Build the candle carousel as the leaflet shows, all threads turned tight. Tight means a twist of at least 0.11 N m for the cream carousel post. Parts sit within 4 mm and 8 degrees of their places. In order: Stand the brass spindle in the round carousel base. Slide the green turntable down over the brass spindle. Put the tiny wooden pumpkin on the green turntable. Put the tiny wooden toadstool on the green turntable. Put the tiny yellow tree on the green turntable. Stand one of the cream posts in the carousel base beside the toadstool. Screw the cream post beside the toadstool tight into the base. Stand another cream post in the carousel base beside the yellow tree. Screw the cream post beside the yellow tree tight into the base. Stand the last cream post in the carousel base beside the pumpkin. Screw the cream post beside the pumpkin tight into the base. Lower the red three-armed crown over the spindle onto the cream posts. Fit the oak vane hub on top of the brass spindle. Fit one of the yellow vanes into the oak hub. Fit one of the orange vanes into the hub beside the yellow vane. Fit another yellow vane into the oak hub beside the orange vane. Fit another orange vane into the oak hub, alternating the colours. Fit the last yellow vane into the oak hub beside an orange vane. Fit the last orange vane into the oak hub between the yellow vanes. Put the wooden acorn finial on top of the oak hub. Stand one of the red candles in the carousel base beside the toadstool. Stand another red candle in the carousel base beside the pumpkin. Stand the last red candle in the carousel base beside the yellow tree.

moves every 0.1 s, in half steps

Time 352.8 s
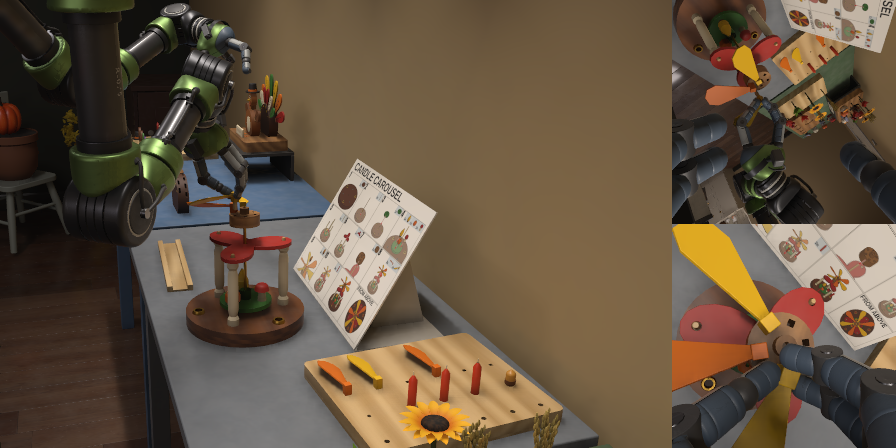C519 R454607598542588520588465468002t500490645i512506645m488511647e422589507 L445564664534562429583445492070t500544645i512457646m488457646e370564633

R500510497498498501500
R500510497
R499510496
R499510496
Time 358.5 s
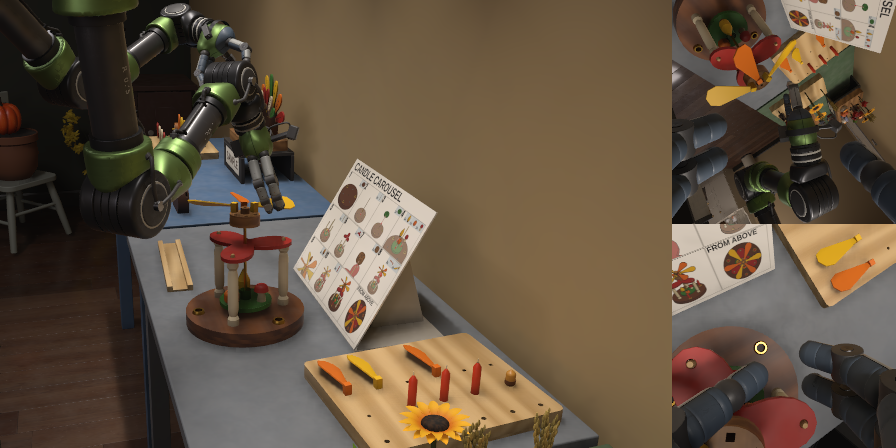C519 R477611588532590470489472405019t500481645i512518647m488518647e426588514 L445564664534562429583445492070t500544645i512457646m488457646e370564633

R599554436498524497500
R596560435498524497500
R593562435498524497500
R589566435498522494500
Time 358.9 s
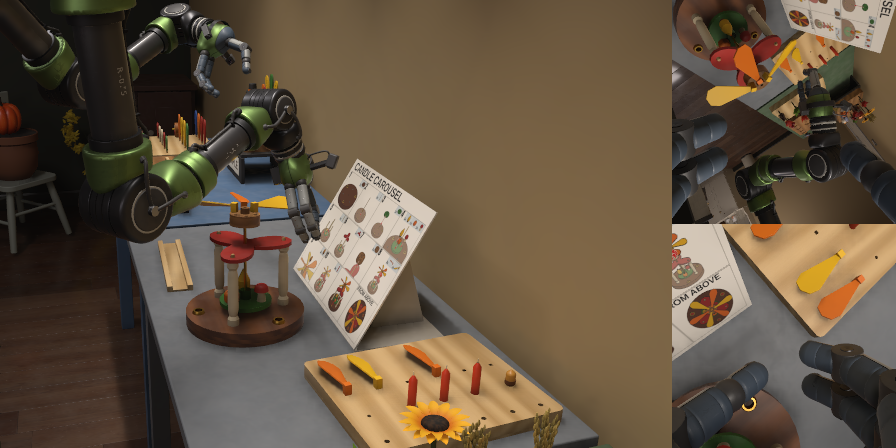C519 R495622577528589464474471408019t500481645i512518647m488518647e426588512 L445564664534562429583445492070t500544645i512457646m488457646e370564633

R589568435498522494500
R587570437498522494500
R587570437497522495500
R587570437497522495500
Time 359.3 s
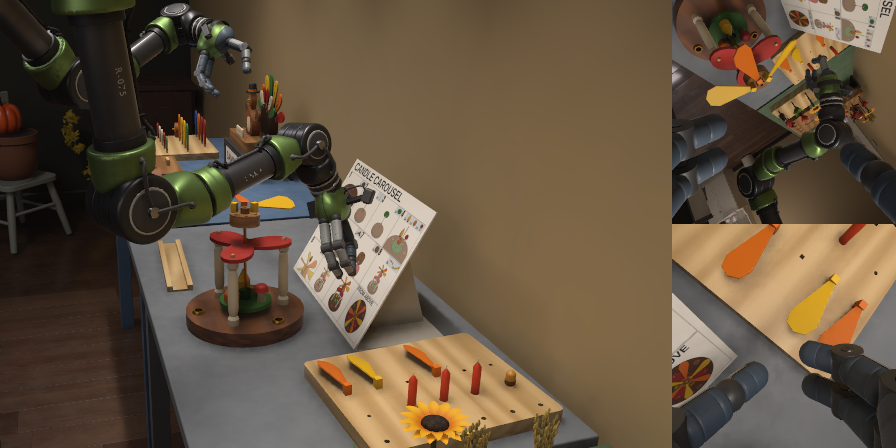C519 R511634565525588459461471413019t500481645i512518647m488518647e429588512 L445564664534562429583445492070t500544645i512457646m488457646e370564633

R590568437498522497500
R591566439499522496500
R594564439497524495500
R596560442497522495500
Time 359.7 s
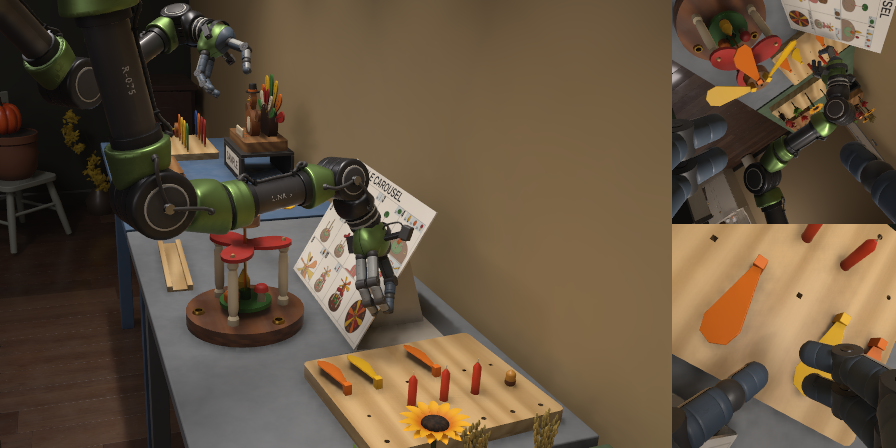C519 R527647554520587454448470420019t500481645i512518647m488518647e436587515 L445564664534562429583445492070t500544645i512457646m488457646e370564633

R600554445497522495500
R592550450499518496500
R577548456499514496500
R551536469499508496500
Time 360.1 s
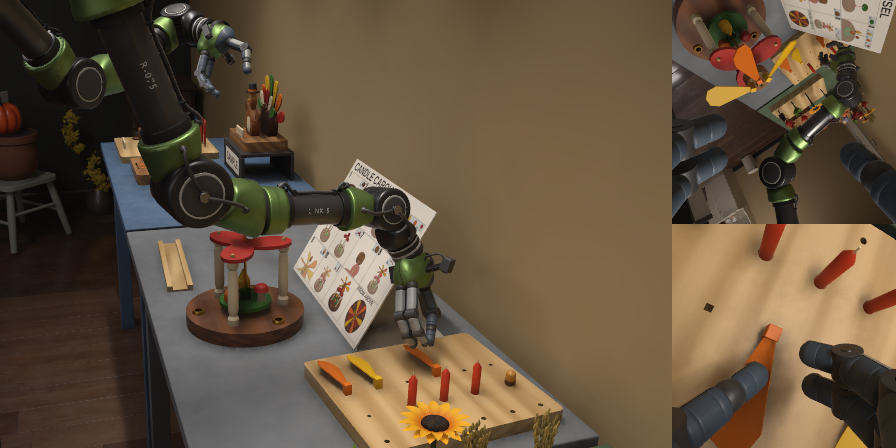C519 R544657544516586451438470428019t500481645i512518647m488518647e450583520 L445564664534562429583445492070t500544645i512457646m488457646e370564633

hold
R507504495
hold
R497498500
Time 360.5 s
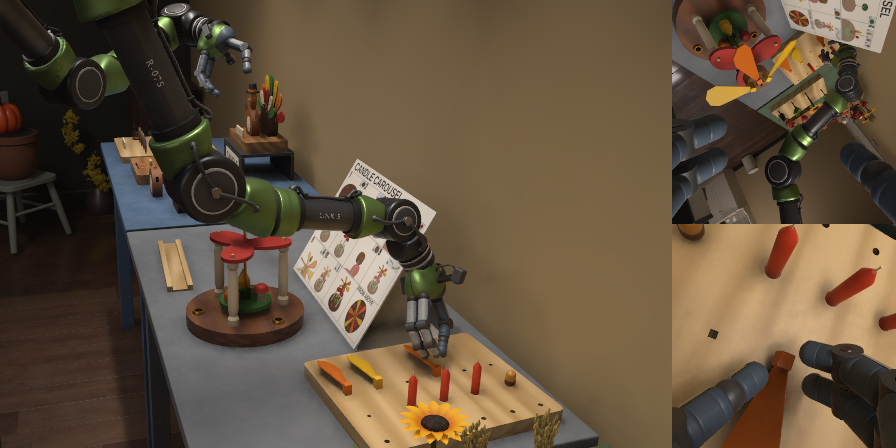C519 R547659542516585450436470429019t500481645i512518647m488518647e453582520 L445564664534562429583445492070t500544645i512457646m488457646e370564633

hold
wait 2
R497498500
R496498501
hold
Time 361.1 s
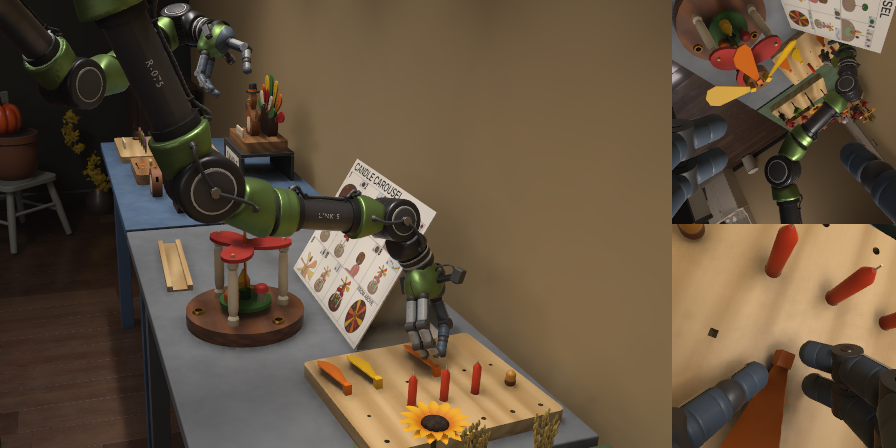C519 R547659543516585450436470429019t500481645i512518647m488518647e453582520 L445564664534562429583445492070t500544645i512457646m488457646e370564633

hold
hold
R504510492
R507522485503500500500
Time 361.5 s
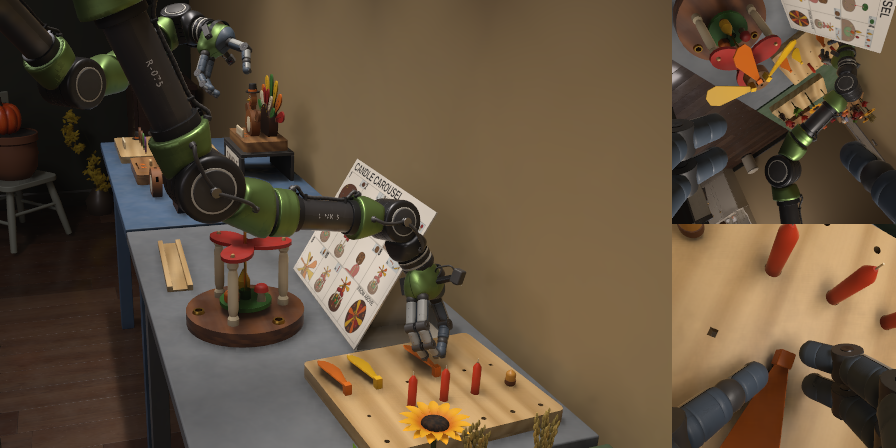C519 R548660542516585450436470429019t500481645i512518647m488518647e453582520 L445564664534562429583445492070t500544645i512457646m488457646e370564633

R507528483
R506524484
R502514489
hold
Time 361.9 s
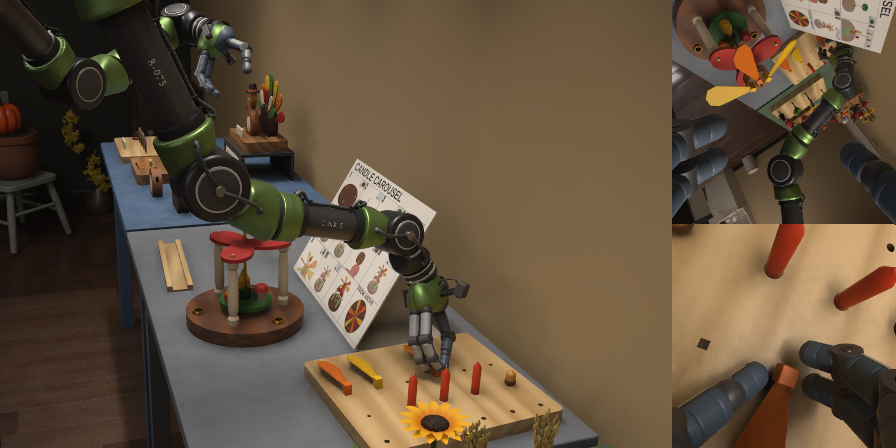C519 R549664540516586451436471429019t500481645i512518647m488518647e455581520 L445564664534562429583445492070t500544645i512457646m488457646e370564633

R499500498
Rt500504500i500496500m500495500
Ri500495500m500494500
Rt500504500i500495500
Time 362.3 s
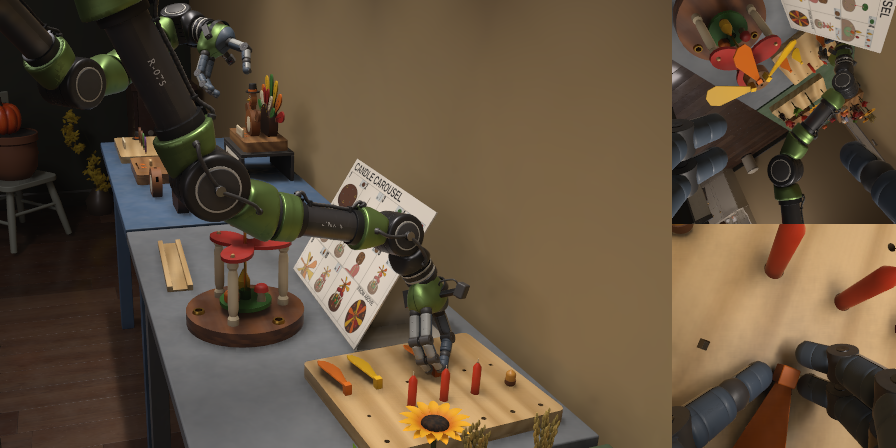C519 R549665540516586451436471428013t500484645i512515647m488514647e455581520 L445564664534562429583445492070t500544645i512457646m488457646e370564633

Rt500504500i500495500m500494499
Rt500502500i500498500m500499499
Rt500503499i500497499m500496499
Rt500506497i500496498m500494498
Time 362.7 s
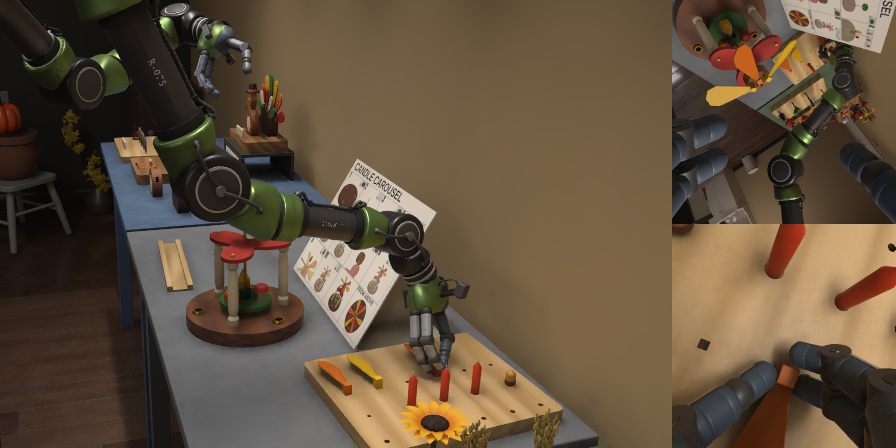C519 R549665540516586451436471428007t500487645i512511646m488511647e455581520 L445564664534562429583445492070t500544645i512457646m488457646e370564633

Rt500507497i500495498m500493498
hold
hold
Rt500504499m500493498
Rm500493497
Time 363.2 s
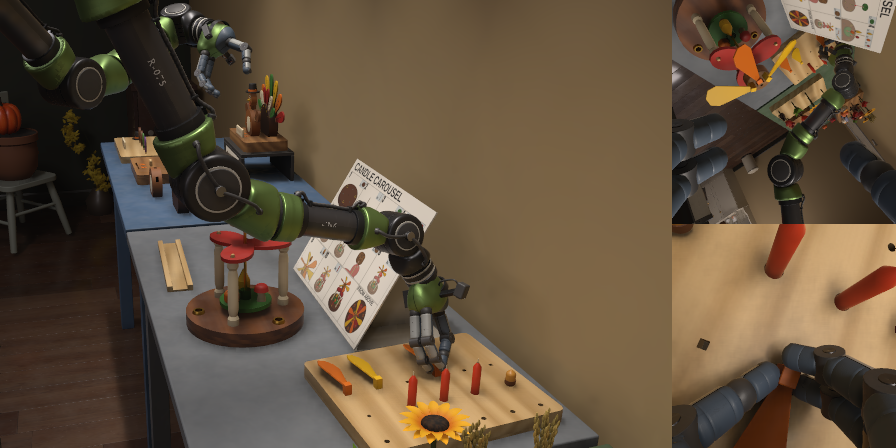C519 R549665540516586451436471428003t500489644i512507645m488511647e455581520 L445564664534562429583445492070t500544645i512457646m488457646e370564633

Rm500492497
hold
hold
R499488498
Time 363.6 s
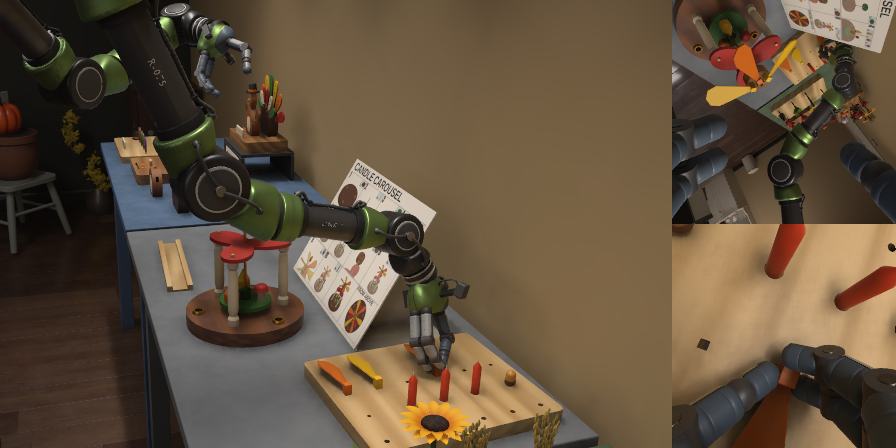C519 R549664540516586451436471428003t500489645i512507645m488511647e455581520 L445564664534562429583445492070t500544645i512457646m488457646e370564633

R497478500
R497470500
R496470501
R489470505500496500500
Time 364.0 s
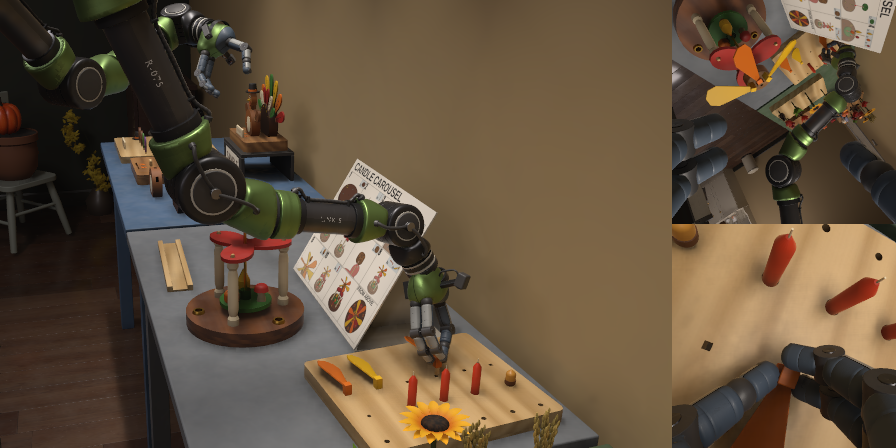C519 R548660540516586451437471428003t500489645i512507645m488511647e453582519 L445564664534562429583445492070t500544645i512457646m488457646e370564633

R479470512498488501500
R464468522498478504500
R450466533498468504500
R437462539499462506500
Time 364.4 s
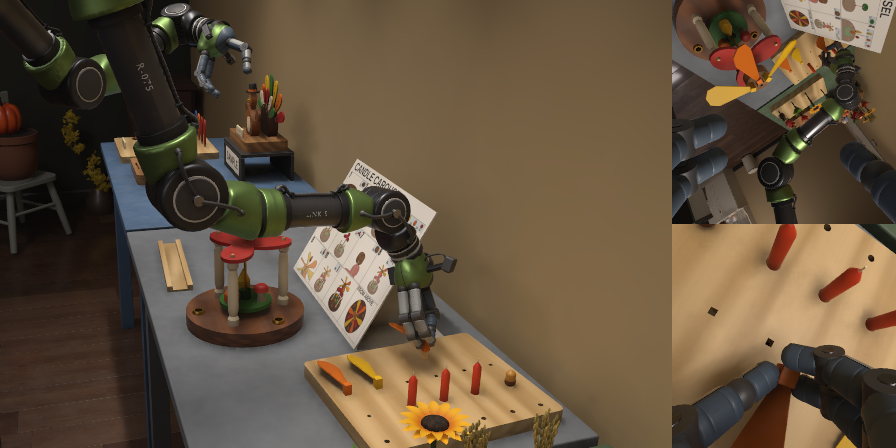C519 R542654545522586453448469420003t500489645i512507645m488511647e447584518 L445564664534562429583445492070t500544645i512457646m488457646e370564633

R428458543497458507500
R424452545497458507500
R421450548499456506500
R421446548499456506500
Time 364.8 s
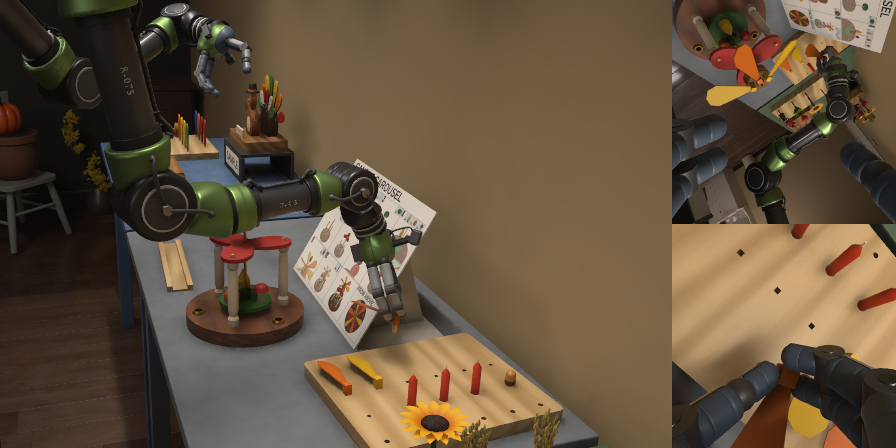C519 R529646553531586459473467410003t500489645i512507645m488511647e436587514 L445564664534562429583445492070t500544645i512457646m488457646e370564633

R420444546499456506500
R420442546499458506500
R418442547499458506500
R420442546499458506500
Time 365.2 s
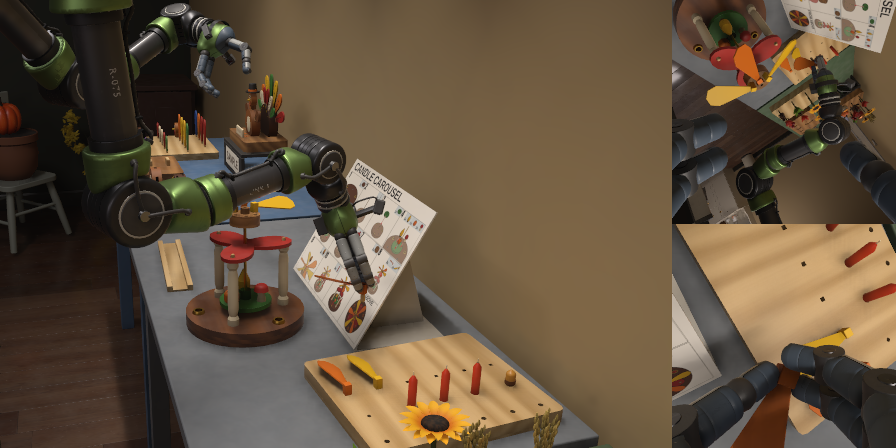C519 R514635563538587468499466406003t500489645i512507645m488511647e427588509 L445564664534562429583445492070t500544645i512457646m488457646e370564633

R420442546499456506500
R419444544499456506500
R420446543498456504500
R420448543498456504500
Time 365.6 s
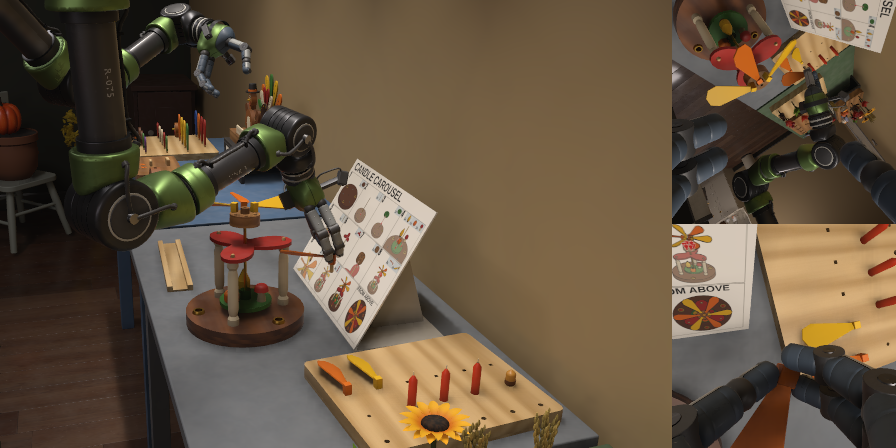C519 R500625571544587478526465410003t500489645i512507645m488511647e423589506 L445564664534562429583445492070t500544645i512457646m488457646e370564633

R423448544499456506500
R422452542499458506500
R424454541501458504500
R424458541500458503500
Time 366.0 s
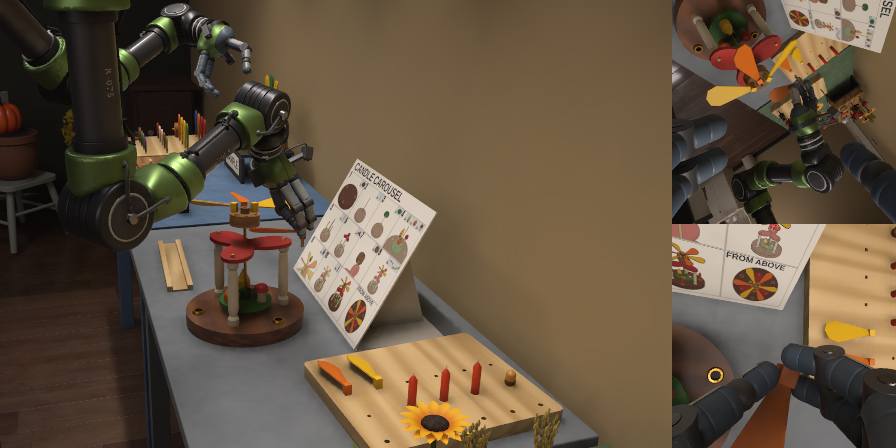C519 R486617579546588490550465420003t500489645i512507645m488511647e421589504 L445564664534562429583445492070t500544645i512457646m488457646e370564633

R427458542500456503500
R427462542500456503500
R427464542501456504500
R427468539501456504500
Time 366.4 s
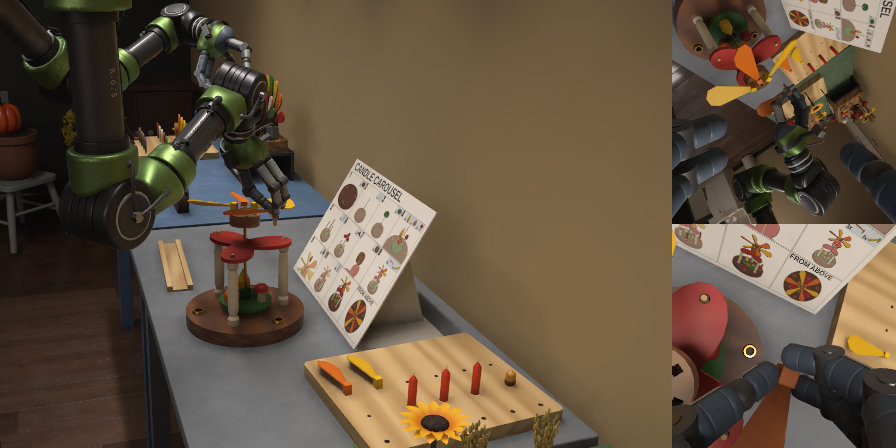C519 R473610588546589503570466437003t500489645i512507645m488511647e422589505 L445564664534562429583445492070t500544645i512457646m488457646e370564633

R427472539501456504500
R428476540502456503500
R430482539502458503500
R438490534502464503500
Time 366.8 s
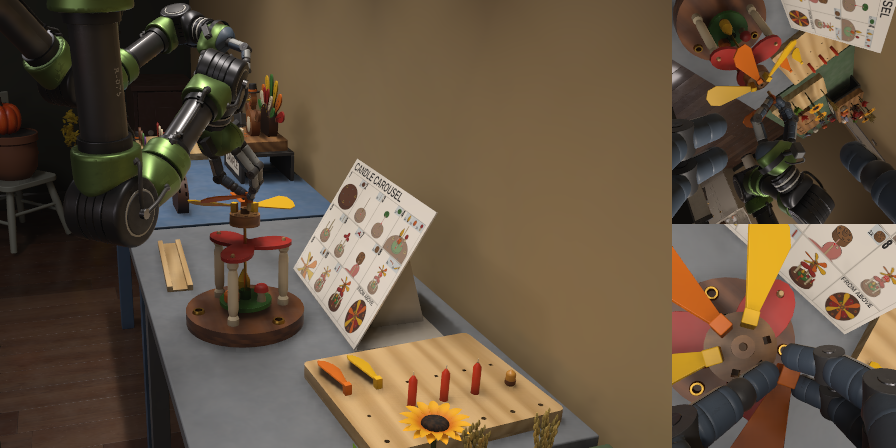C519 R460606595542590515585468458003t500489645i512507645m488511647e423589507 L445564664534562429583445492070t500544645i512457646m488457646e370564633

R450500525502470503500
R469504515501480502500
hold
R496500501
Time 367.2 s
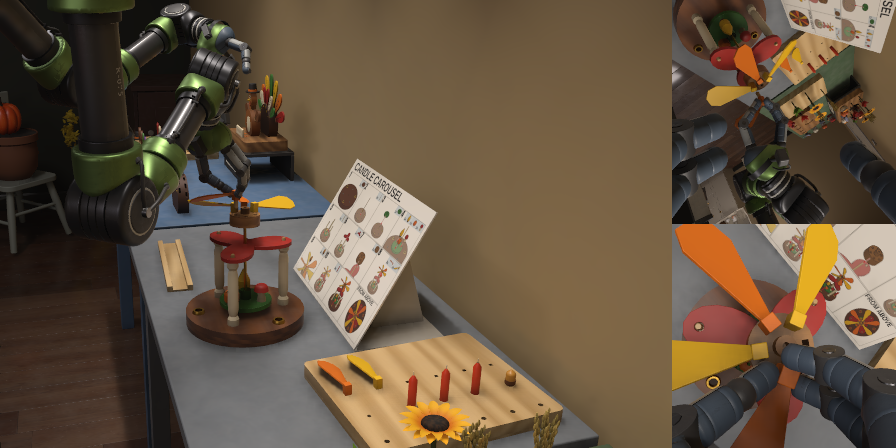C519 R455607598539590520589468467003t500489645i512507645m488511647e423589508 L445564665534562429583445492070t500544645i512457646m488457646e370564633

R499500498501500502500
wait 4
R500498497
hold
hold
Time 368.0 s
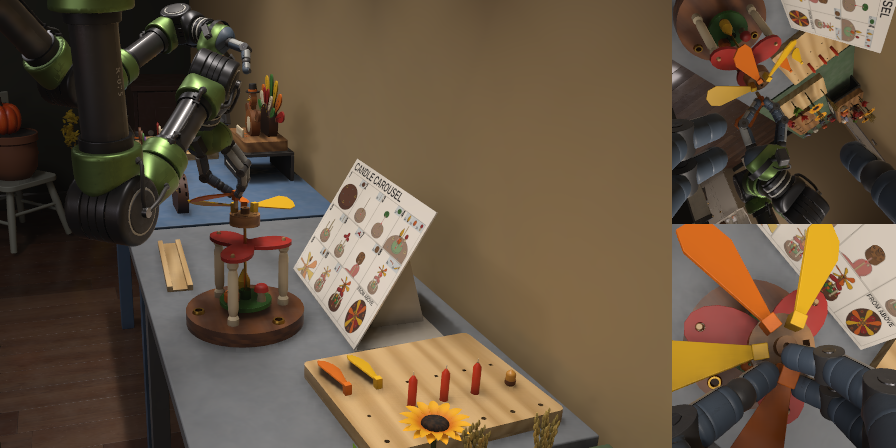C519 R455607598539590521589469467003t500489645i512507645m488511647e423589508 L445564664534562429583445492070t500544645i512457646m488457646e370564633

hold
R499500496
R499504496501498502500
R501508494
R502510496500498503500
R500512497
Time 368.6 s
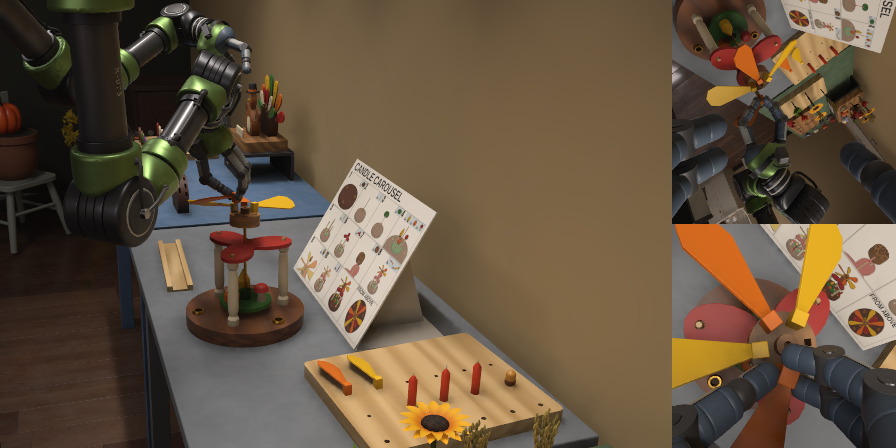C519 R455608598537590521590470468003t500489645i512507645m488511647e422589507 L445564664534562429583445492070t500544645i512457646m488457646e370564633

R500512497
R498512497
R499510496
R498510497
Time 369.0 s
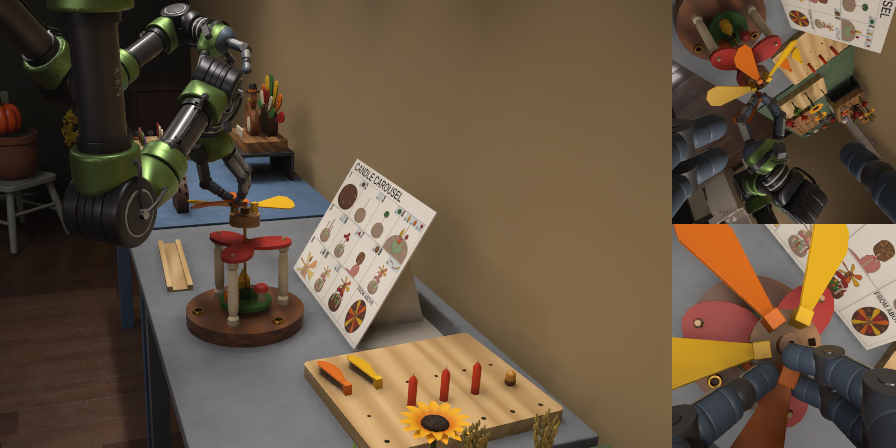C519 R455610598537591521590471468003t500489645i512507645m488511647e422589506 L445564665534562429583445492070t500544645i512457646m488457646e370564633

R500510497
R500510497
R500510497
R498512497
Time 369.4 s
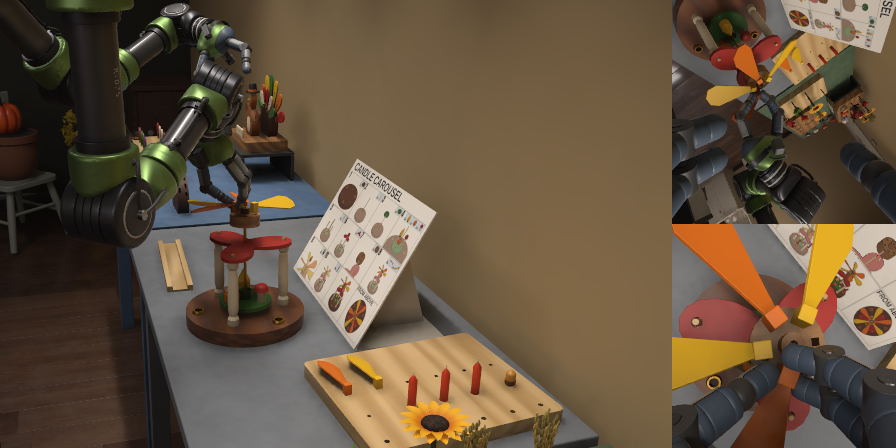C519 R455612598537591521590471468003t500489645i512507645m488511647e422589505 L445564664534562429583445492070t500544645i512457646m488457646e370564633

R498512497
R498508497
R499504496
hold
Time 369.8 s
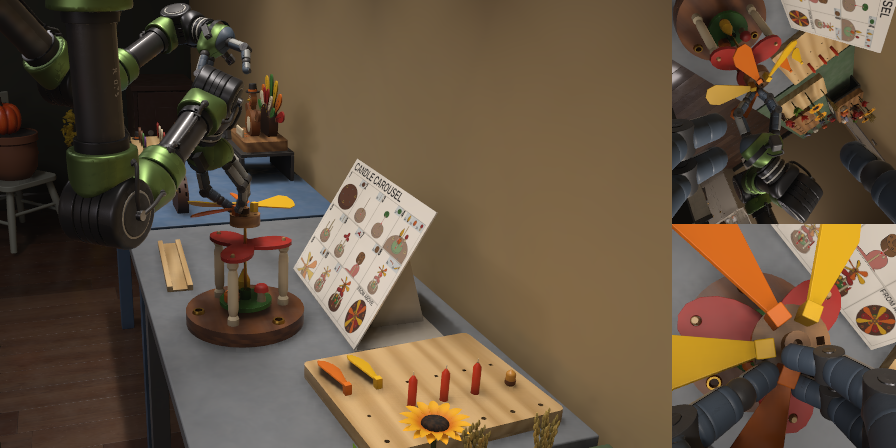C519 R455614598537591521590471468003t500489645i512507645m488511647e422589505 L445564664534562429583445492070t500544645i512457646m488457646e370564633

Ri500499500m500491497
hold
hold
R498500501502512499500
R496500505502526499500
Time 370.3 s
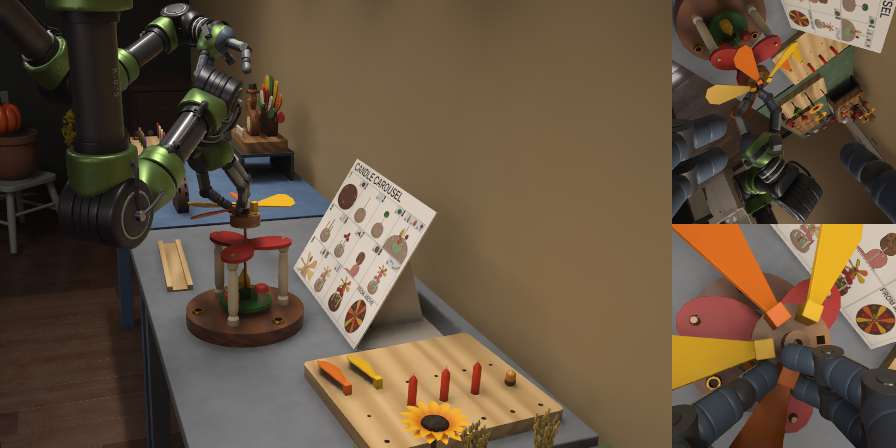C519 R455614598537590520590470467003t500488645i512507645m488510647e421589504 L445564664534562429583445492070t500544645i512457646m488457646e370564633

R495500506500536500500
R496498508500538500500
R497498507501538502500
R497498507501538502500
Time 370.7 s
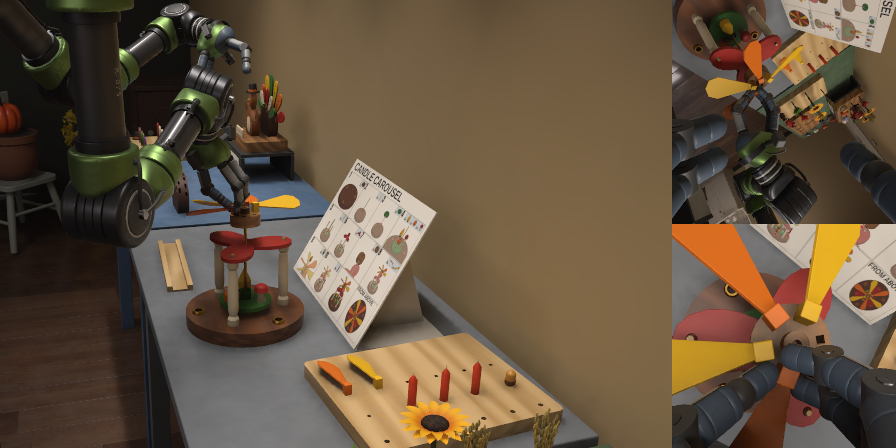C519 R455614599541590511580470447003t500488645i512507645m488510647e422589506 L445564664534562429583445492070t500544645i512457646m488457646e370564633

R499498506502538499500
R497498507502538499500
R500500507500538500500
R500500507500538500500
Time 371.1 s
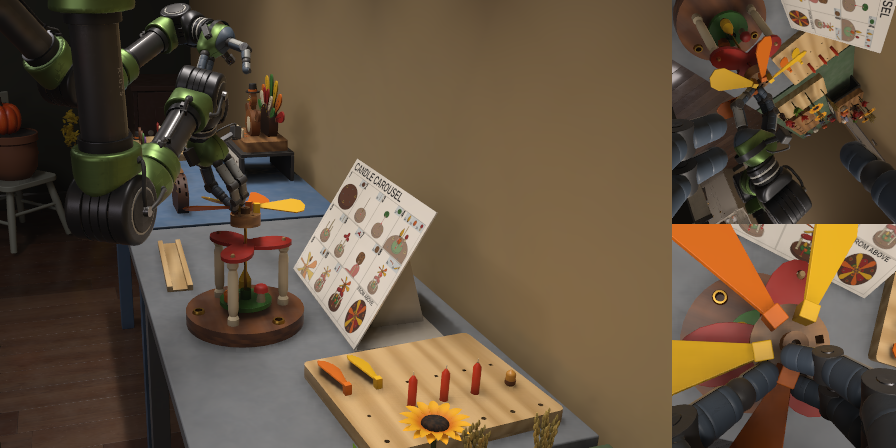C519 R454614600543590502565471430003t500488645i512507645m488510647e422589508 L445564664534562429583445492070t500544645i512457646m488457646e370564633

R500500507500538500500
R500498507502538499500
R501498504503538498500
R500498503505540497500
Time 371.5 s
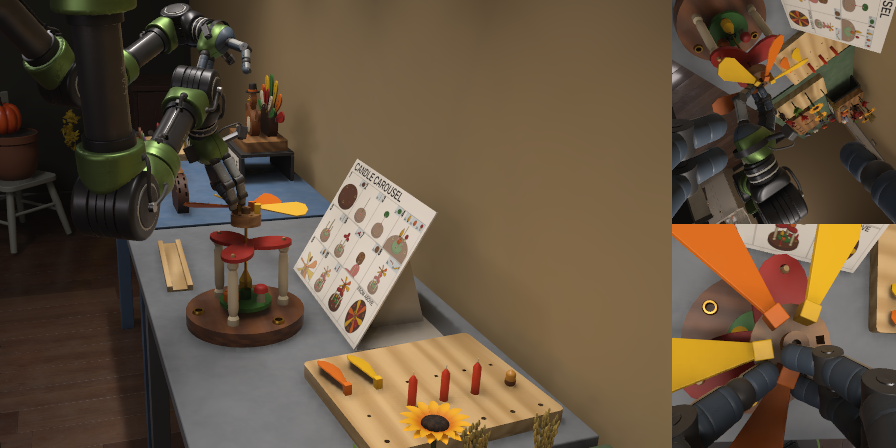C519 R455614602542590492546471416003t500488645i512507645m488510647e423588512 L445564665534562429583445492070t500544645i512457646m488457646e370564633

R500498503506540498500
R498498504508540497500
R500498503505538497500
R501498504503536498500
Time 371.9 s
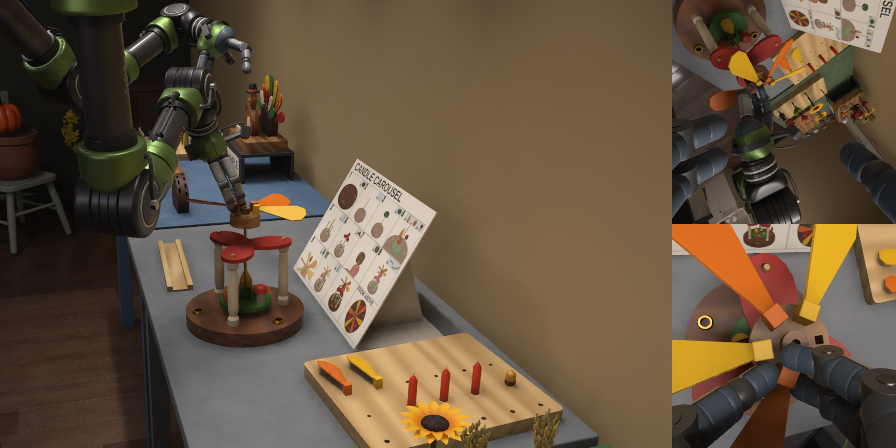C519 R455614602541590484523473406003t500488645i512507645m488510647e423588514 L445564664534562429583445492070t500544645i512457646m488457646e370564633

R501498502502524499500
hold
hold
hold
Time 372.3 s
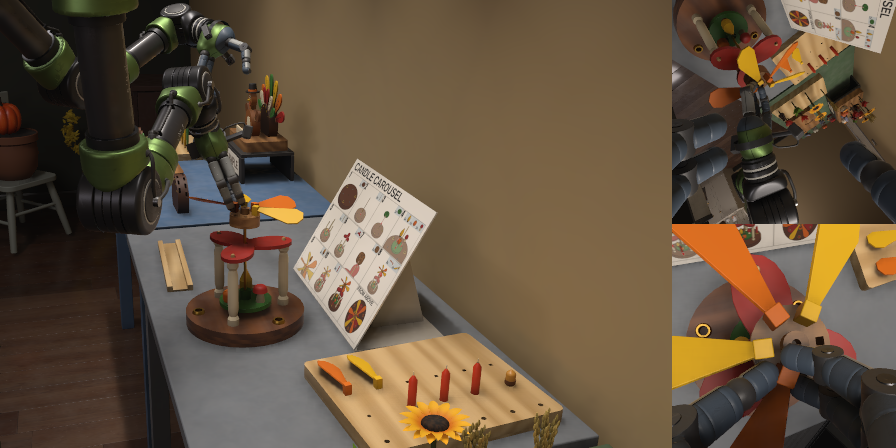C519 R455614603539590481513474404003t500488645i512507645m488510647e423588516 L445564665534561429583445492070t500544645i512457646m488457646e370564633

Rt500503499m500494497
Rt500501500m500498499
Rt500499500i500501500m500501500
Rt500498500i500503500m500502500
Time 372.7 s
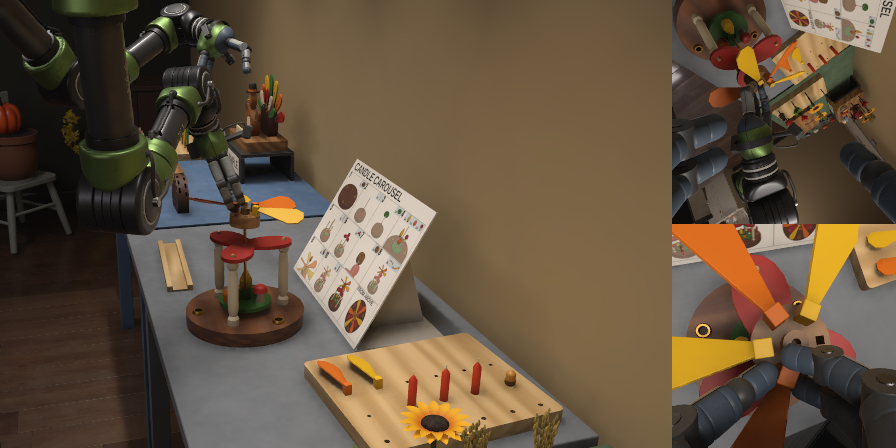C519 R455614603539590481513474404004t500488645i512507645m488511647e423588516 L445564664534562429583445492070t500544645i512457646m488457646e370564633

hold
Rm500501500
R499496498500502500500
R490484500
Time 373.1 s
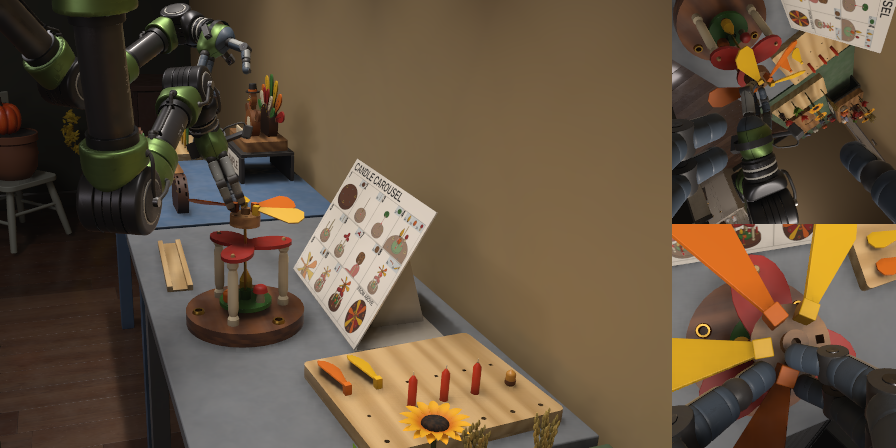C519 R455614603539590481513474404008t500486645i512509645m488513647e423588516 L445564665534562429583445492070t500544645i512457646m488457646e370564633

R482470503t500496500i500504500m500505500
R487462495500504500500i500507501m500506500
R500462483499508498500t500496500m500505500
R527470459499516498500i500505502
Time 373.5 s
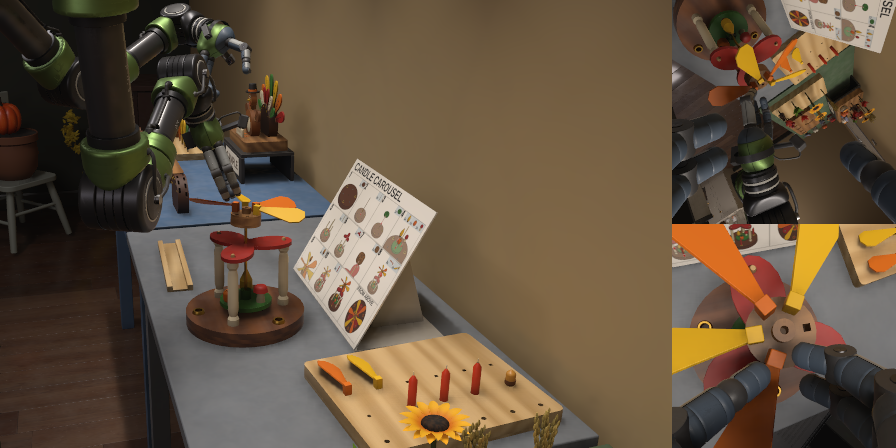C519 R453608602539590479510473404016t500482645i512515645m488517647e423588518 L445564665534561429583445492070t500544645i512457646m488457646e370564633

R554482438498522497500i500503501
R573496420498528497500
R580508412497530495500
R582518411495530493500i500501500
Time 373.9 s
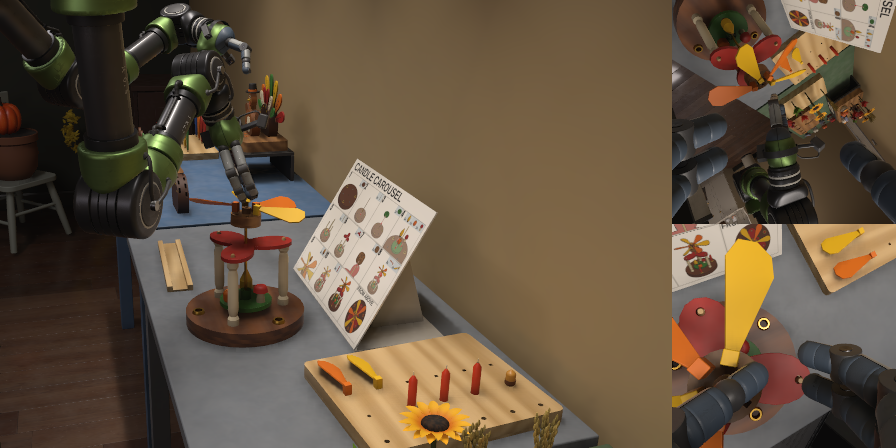C519 R464606590537589472495472404019t500481645i512517646m488518647e423588512 L445564665534561429583445492070t500544645i512457646m488457646e370564633

R579528413493530493500
R578536416493530493500
R575544418491528491500
R573552420491526491500
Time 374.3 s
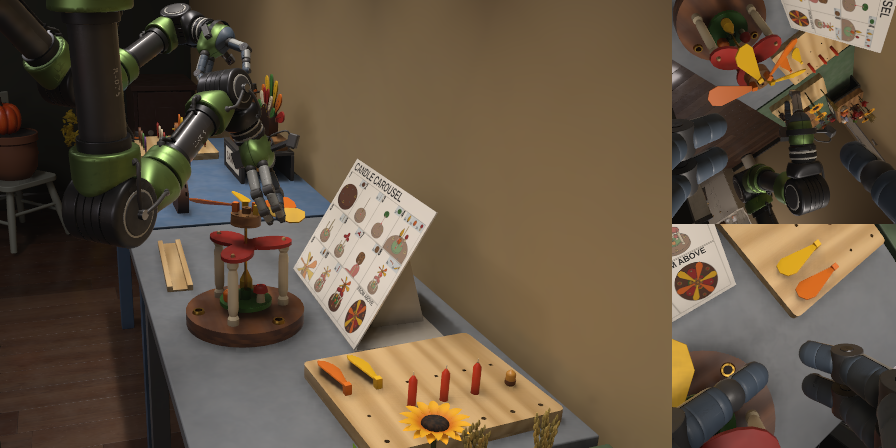C519 R479613575534586462476469408019t500481645i512518646m488518647e422589505 L445564664534562429583445492070t500544645i512457646m488457646e370564633

R570558422491526491500
R569562425491524491500
R568568426490524492500
R567572429490522492500
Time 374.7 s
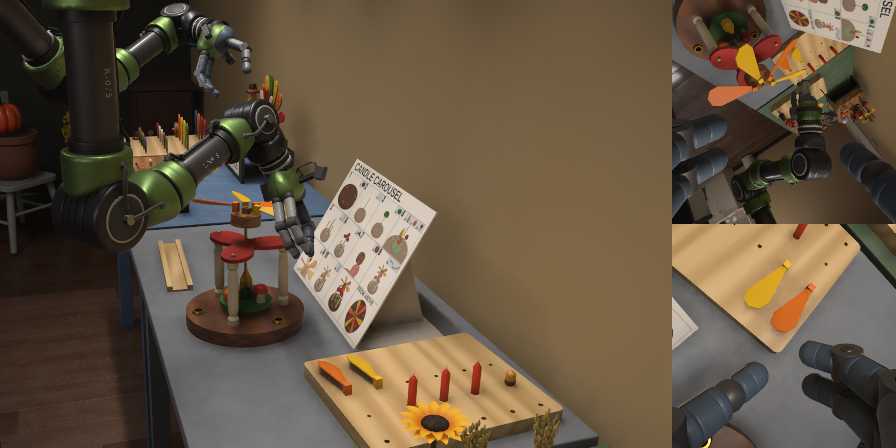C519 R491624561531582452461465415019t500481645i512518646m488518647e420589502 L445564664534562429583445492070t500544645i512457646m488457646e370564633

R564574431490522492500
R563576434491520491500
R565576435491520491500
R567576436491520491500
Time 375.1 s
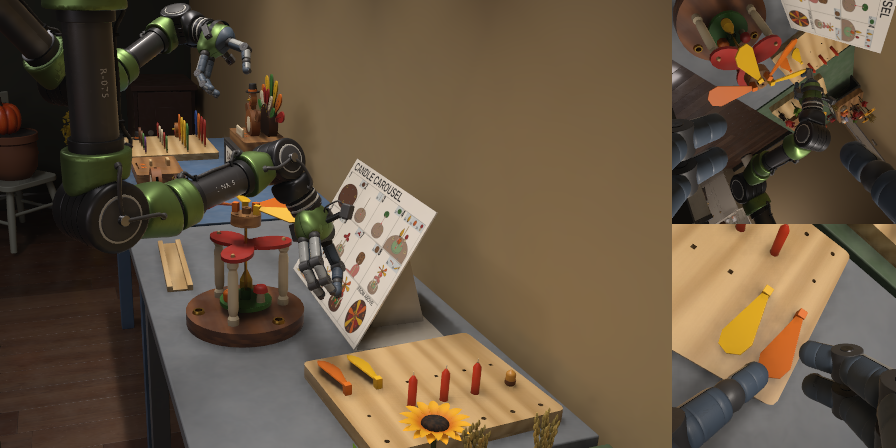C519 R503637549527578443448462423019t500481645i512518646m488518647e420589503 L445564664534562429583445492070t500544645i512457646m488457646e370564633

R569576438493520490500
R571574441494520492500
R569572442497518492500
R558566450498514494500
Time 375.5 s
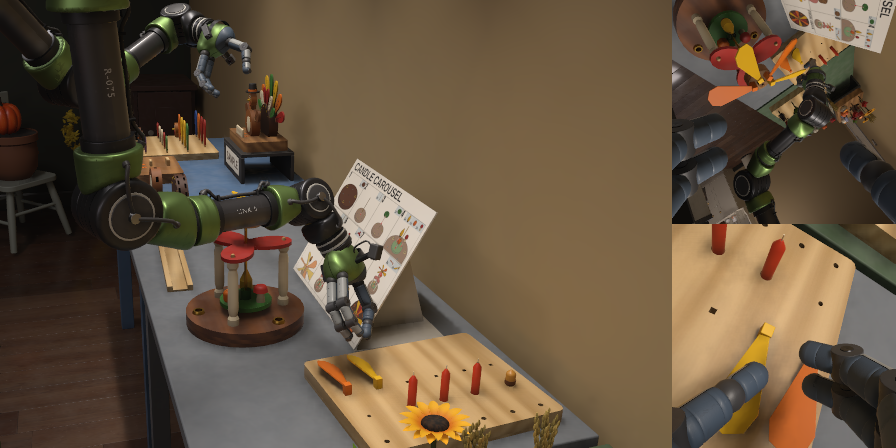C519 R516651537523574437437462433019t500481645i512518646m488518647e425589507 L445564664534562429583445492070t500544645i512457646m488457646e370564633

R541558457499508496500
R523538474
hold
R503502498502500499500
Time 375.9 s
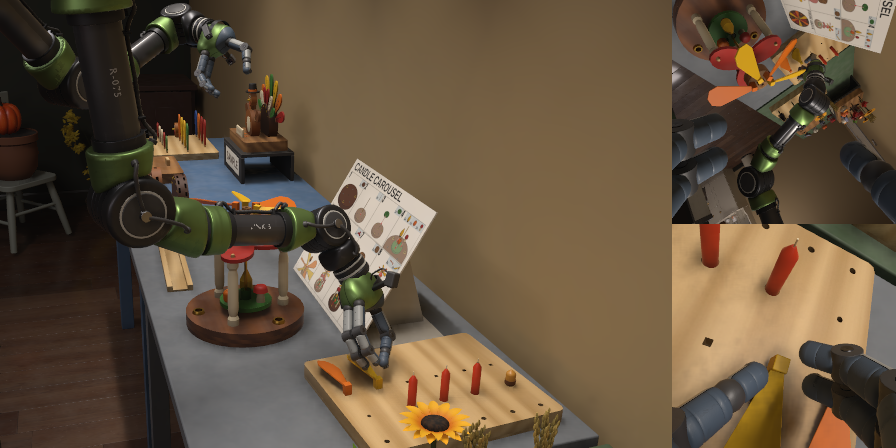C519 R521659532521573436434463435019t500481645i512518646m488518647e428588509 L445564664534562429583445492070t500544645i512457646m488457646e370564633

hold
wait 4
R497498500
hold
hold
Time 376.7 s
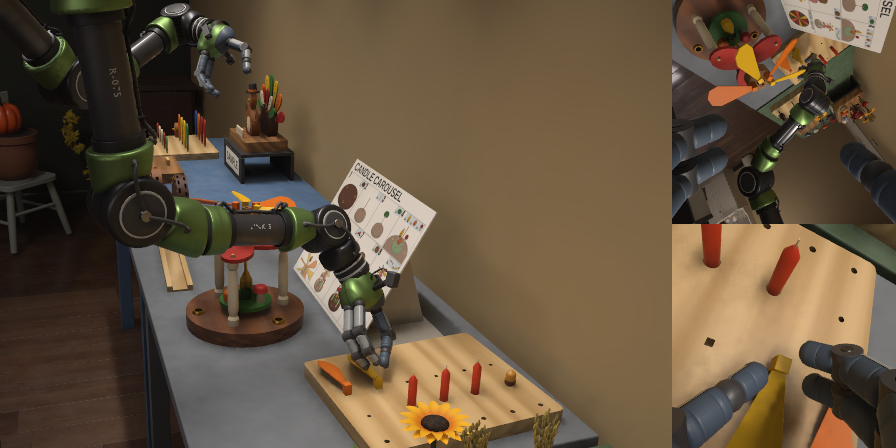C519 R521659532521574436433463435019t500481645i512518646m488518647e428588509 L445564664534562429583445492070t500544645i512457646m488457646e370564633

hold
R501512492
R507524485502500499500
R507530483
R506526484
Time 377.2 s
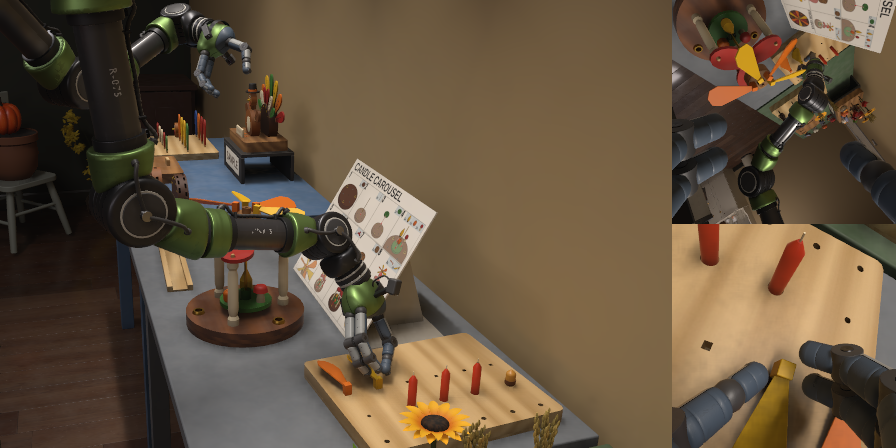C519 R522662530522574436433463435019t500481645i512518646m488518647e429588510 L445564664534562429583445492070t500544645i512457646m488457646e370564633

hold
hold
R499500498
Rt500503500i500496500m500495500
Rt500504500i500495500m500494500
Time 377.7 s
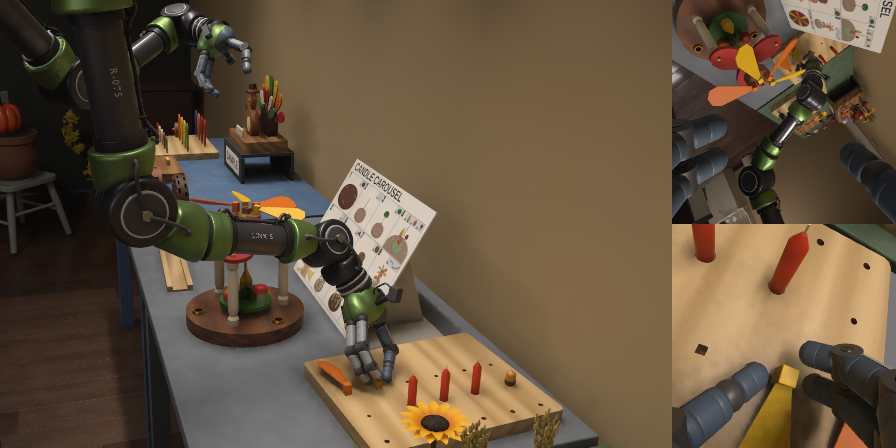C519 R523664529522574436433464435019t500482645i512517646m488518647e429588510 L445564664534562429583445492070t500544645i512457646m488457646e370564633

hold
Rt500504500i500495500m500494499
Rt500504500i500495500
Rt500502500i500499500m500499500
